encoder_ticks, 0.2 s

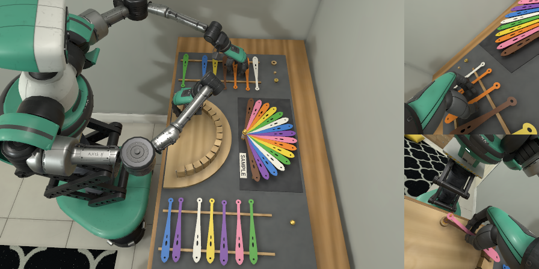R joints 94 4 -80 62 114 -104 -101, 456 63 873, 0 0 -100, -96 27 0, 7, tips 15 35 125, 24 58 126, 6 57 126, -10 41 60, -22 40 55. L joints 95 58 -89 83 69 -51 31, 662 322 838, 1 0 -100, -100 3 -1, 21, tips 15 -29 124, 24 -65 126, 6 -64 126, -10 -40 66, -21 -39 59. Torso joints 177. Base. Camera 557 -574 1768, -3 52 -85, 100 4 -1
3113,2089,1139,2759,3348,866,900,7,15,35,125,24,58,126,6,57,126,-10,41,60,-22,40,55,3130,2707,1033,2993,2830,1469,2395,21,15,-29,124,24,-65,126,6,-64,126,-10,-40,66,-21,-39,59,177,0,0,2048

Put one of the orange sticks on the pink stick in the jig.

3098,2093,1134,2764,3335,878,888,0,16,40,124,24,55,125,6,54,124,-10,41,61,-22,40,55,3116,2703,1030,2988,2821,1485,2400,21,15,-28,124,24,-64,126,6,-64,126,-10,-40,66,-21,-39,59,177,0,0,2048
